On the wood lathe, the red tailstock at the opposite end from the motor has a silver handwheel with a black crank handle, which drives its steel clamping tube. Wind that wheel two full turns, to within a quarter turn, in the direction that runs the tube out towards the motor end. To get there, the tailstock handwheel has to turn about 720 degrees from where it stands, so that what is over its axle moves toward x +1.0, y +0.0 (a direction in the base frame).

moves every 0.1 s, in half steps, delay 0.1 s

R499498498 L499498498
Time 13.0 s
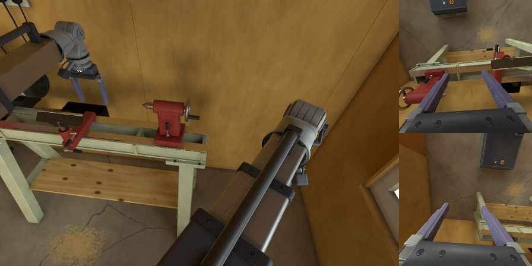C545 R555629328500600500400500510080e540566308 L409629412500600500400500510080e406566387

R502498509503496498500 L499498496
R506498523506490495500 L498498491
R512496557517478489500 L496498482
R519492595528464483500 L496498472
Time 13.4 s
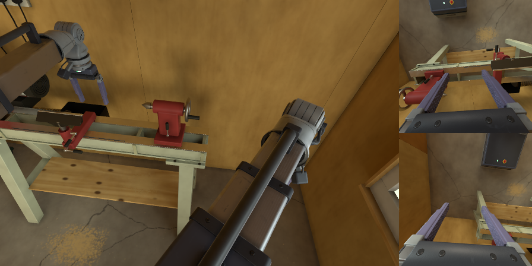C545 R556629333503600505400503503080e539566310 L408629410500600500400500510080e406566385

R518484623534454478500 L496498462
R514478634537450476500 L495498455
R504470634539450475500 L494498451
R497464632539452475500 L493498449
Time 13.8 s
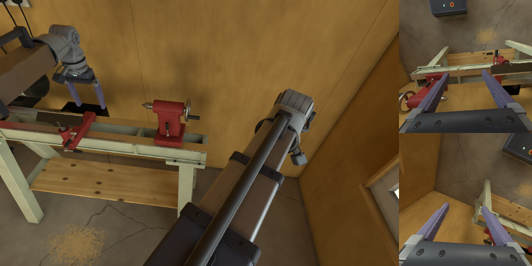C545 R559625358512595530405520475080e538566318 L408629402500600500400500510080e405566377

R487458632540450476500 L493498449
R480452630540450476500 L493498449
R471448628540450476500 L494498451
R463444621539450475500 L494498451
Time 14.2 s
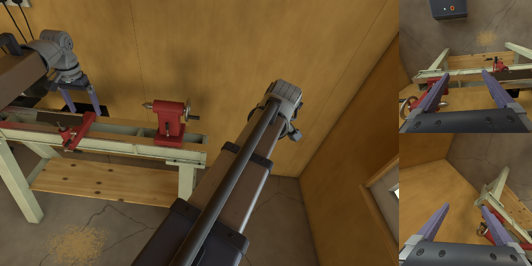C545 R554616386511580559425545452080e536566326 L407629392500600500400500510080e404566368

R453438618539450475500 L493498449
R445436612540450476500 L493498449
R438434602538450477500 L493498449
R432432594540450476500 L494498451
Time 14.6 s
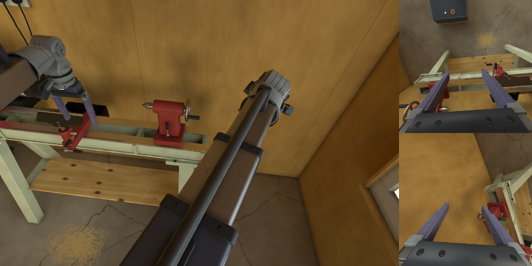C545 R545607405501565576448565445080e533566335 L406629384500600500400500510080e403566358

R426430587540450476500 L494498451
R419430579540450476500 L494498451
R414432568538450477500 L496498452
R412434559540450476500 L495498455
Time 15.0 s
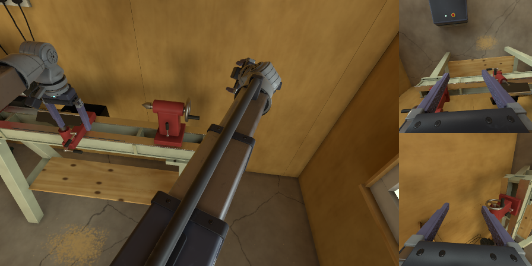C545 R530594420482545587477584452080e531566343 L405629374500600500400500510080e402566349

R424444542532458480500 L496498465
R443460527524470486500 L497498477
R469476512514482492500 L499498488
hold
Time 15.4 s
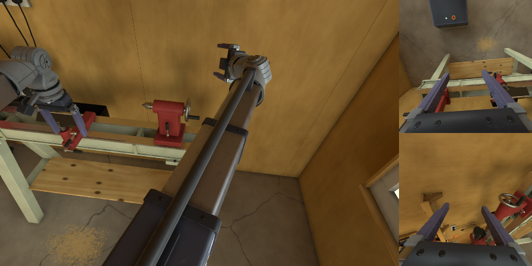C545 R519587427467533588496593464080e530566348 L404629369500600500400500510080e402566344

R497494500
L499498498
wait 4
R499496496 L499498498
hold
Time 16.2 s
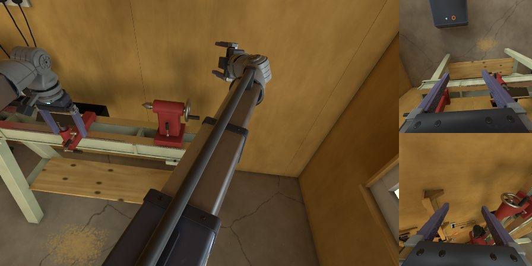C545 R518586427466532588496593464080e530566348 L404629369500600500400500510080e402566344

hold
hold
R500498500500500500500 L499500498
R500504500 L499504498
R499512498e500514500 L499512498e500514500
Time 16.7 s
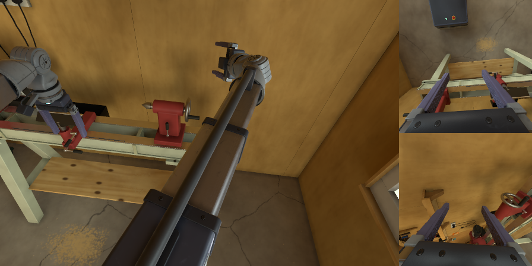C545 R518587427466532588496593465080e530566348 L404629369500600500400500510080e402566344

R499522498e500524500 L499522498e500524500
R499532498e500534500 L499532498e500534500
R499540498e500542500 L499542498e500542500
R499550498e500548500 L502550499e500548500
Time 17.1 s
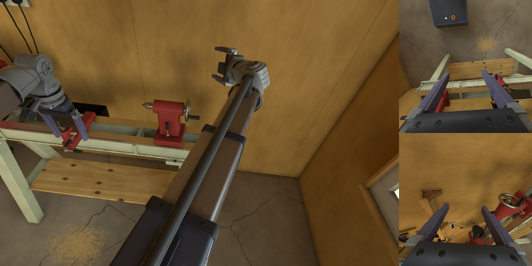C545 R518593427466532588496593464080e530572348 L404635369500600500400500510080e402572344

R499558498e500550503 L502558499e500550500
R499560498e500550503 L500560500e500550500
R499556498e500550503 L499560498e500550500
R499554498e500550503 L499562498e500550500
